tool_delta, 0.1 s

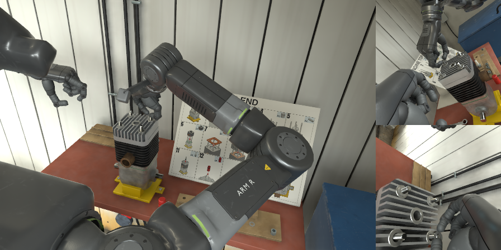R -82 391 680, 23 95 21, -68 0 73, 3, tips 18 33 106, 19 59 107, 7 44 64, -10 42 57, -22 41 52. L -297 371 696, 38 93 0, -93 38 -2, 17, tips 17 -24 106, 17 -69 108, 6 -43 74, -10 -41 66, -22 -39 60. Base. Camera 633, 3 52 85, 100 -5 0

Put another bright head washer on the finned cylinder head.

R501500503500500500497t501503498i501496498m500500500r500500500l501499500 L500500500500500500501t500500500i500500500m500500500r500500500l500500500 B500500500
